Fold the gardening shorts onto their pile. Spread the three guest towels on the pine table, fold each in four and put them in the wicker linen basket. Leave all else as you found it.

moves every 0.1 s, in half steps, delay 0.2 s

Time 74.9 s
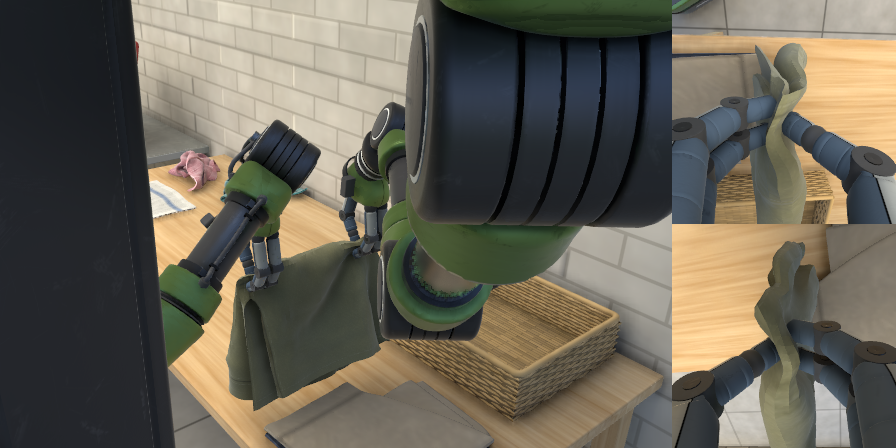C524 R512621503494599509558511419000t500493642i512510645m488510646e525582398 L471621473494599509442489581002t500506642i512487644m488487646e439608394

R536542496513496506500 L541542485510496508500
R528542489512496507500 L536542479510496508500
R524538482510496508500 L530538473510496508500
R522534476510496508500 L525536469510496508500
R524532470508496509500 L524534467507496507500
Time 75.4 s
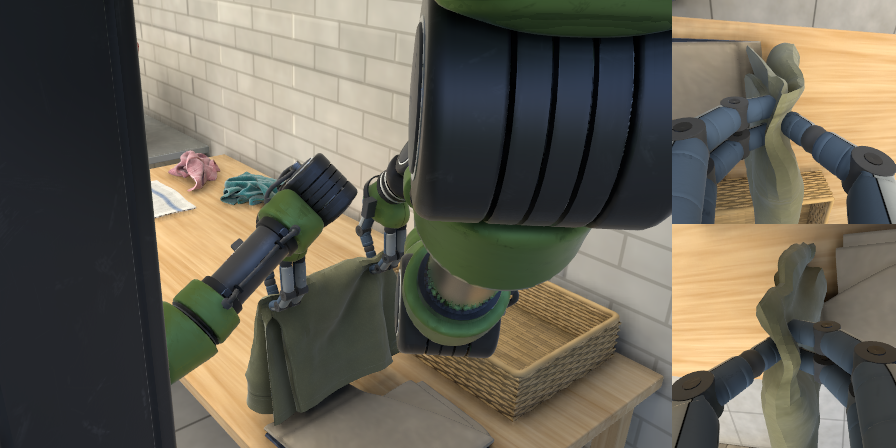C524 R519630503489598516560520422000t500493642i512510645m488510646e529586393 L480630472488598515440480577002t500506642i512487644m488487646e440608391

R526532466507498507500 L525532465507498507500
R526530464507498507500 L526532464509498506500
R529532460507500507500 L527530461509500506500
R530530459507498507500 L529530460508500504500
R532530458507498507500 L529530460508500504500
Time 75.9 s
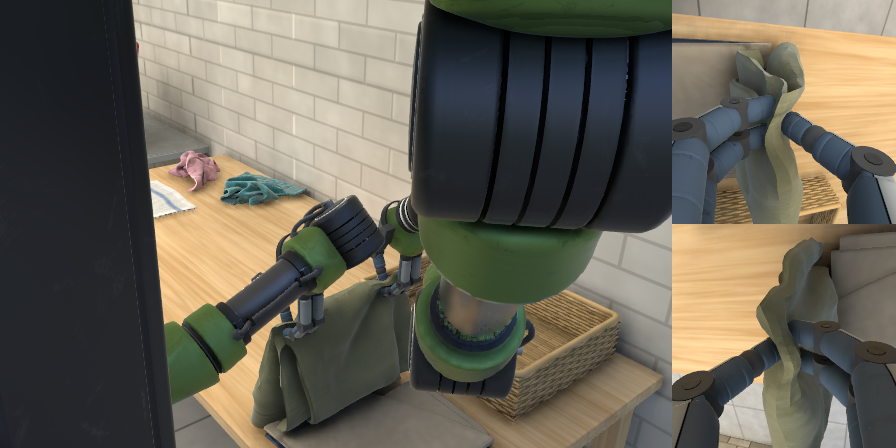C524 R524637497483596522560527425000t500493642i512510645m488510646e532592385 L485638465482596521440472575002t500506642i512487644m488487646e440609387

R530530459507500507500 L529532460507500503500
R529532460504500507500 L528532462507502503500
R528532462504500507500 L528532462507502503500
R529532464506498506500 L526532464507502503500
R526534464506498506500 L526534464507502503500
